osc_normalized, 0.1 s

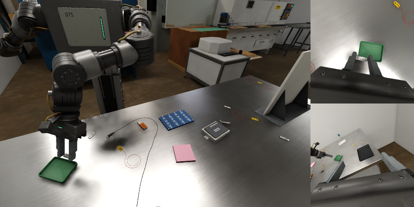R 384 -464 238, 89 21 -40, 15 -97 -17, 110. L 640 -13 76, 38 -17 -91, -41 -91 0, 35. Base. Camera 952 232 497, -80 13 -59, 13 99 3

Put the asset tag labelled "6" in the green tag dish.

[0.000, 0.000, 0.000, 0.000, 0.000, 0.000, -1.00, 0.012, -0.052, -0.038, -0.013, 0.005, -0.027, 0.48, 0.000, 0.000, 0.000]
